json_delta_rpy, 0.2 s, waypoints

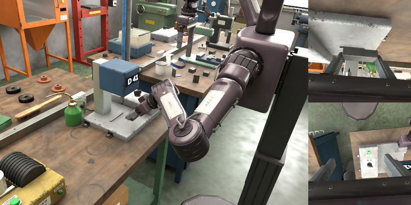R 375 -27 398, 0 0 -100, 0 100 0, 110. L 467 226 111, 70 1 -71, -1 100 0, 69. Camera -51 1028 704, 41 -77 -49, -86 -50 8

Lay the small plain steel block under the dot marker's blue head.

{"right": {"position": {"x": 0.0, "y": -0.6, "z": -0.1}, "rotation": {"roll": 0.1, "pitch": -0.1, "yaw": 0.0}}, "left": {"position": {"x": 2.3, "y": -25.3, "z": 0.1}, "rotation": {"roll": 0.0, "pitch": -0.4, "yaw": -1.0}, "grip": 0.54}}
